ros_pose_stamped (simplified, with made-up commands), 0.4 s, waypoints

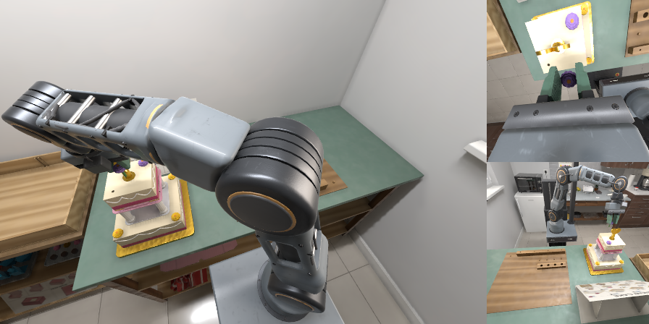R 395 333 343, 34 -2 -94, -4 -100 0, 27. Base. Camera 14 141 683, 63 -21 -75, -32 -95 0
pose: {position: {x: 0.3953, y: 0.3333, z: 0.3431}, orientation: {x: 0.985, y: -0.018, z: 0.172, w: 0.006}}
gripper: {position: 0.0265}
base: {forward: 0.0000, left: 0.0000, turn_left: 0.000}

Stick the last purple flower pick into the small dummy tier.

pose: {position: {x: 0.4042, y: 0.3923, z: 0.3084}, orientation: {x: 0.984, y: -0.006, z: 0.177, w: 0.000}}
gripper: {position: 0.0205}
